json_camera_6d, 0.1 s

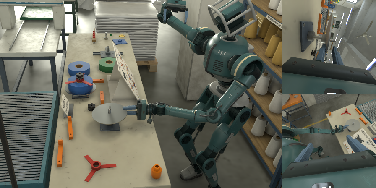R 198 -428 1824, -10 96 -27, -99 -11 0, 110. L -93 94 1781, -99 3 -15, 5 -84 -53, 23. Base. Camera 1139, 6 -84 -54
{"right": {"position": [0.198, -0.428, 1.824], "rotation": [0.031, -0.265, -0.964, -0.994, -0.106, -0.003], "gripper": 0.110}, "left": {"position": [-0.093, 0.094, 1.781], "rotation": [0.146, 0.536, -0.831, 0.055, -0.843, -0.535], "gripper": 0.023}, "base": [0.000, 0.000, 0.000]}

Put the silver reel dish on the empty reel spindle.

{"right": {"position": [0.198, -0.428, 1.825], "rotation": [0.031, -0.265, -0.964, -0.994, -0.106, -0.002], "gripper": 0.110}, "left": {"position": [-0.092, 0.095, 1.782], "rotation": [0.146, 0.539, -0.830, 0.062, -0.842, -0.536], "gripper": 0.058}, "base": [0.000, 0.000, 0.000]}
